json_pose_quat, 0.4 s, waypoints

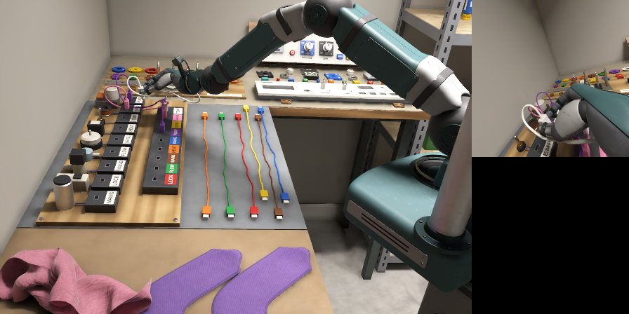R 796 330 119, 42 78 -47, 89 -46 5, 5, tips 16 33 124, 16 61 125, 7 45 62. Base. Camera -361 788 608, 72 -49 -49, -53 -85 6
{"arm": {"position": [0.796, 0.330, 0.119], "rotation": [0.252, -0.725, -0.456, -0.451], "gripper": 0.005, "thumb": [0.016, 0.033, 0.124], "index": [0.016, 0.061, 0.125], "middle": [0.007, 0.045, 0.062]}, "base": [0.000, 0.000, 0.000]}

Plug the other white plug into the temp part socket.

{"arm": {"position": [0.788, 0.336, 0.114], "rotation": [0.253, -0.723, -0.459, -0.449], "gripper": 0.000, "thumb": [0.017, 0.047, 0.120], "index": [0.018, 0.048, 0.121], "middle": [0.007, 0.045, 0.063]}}
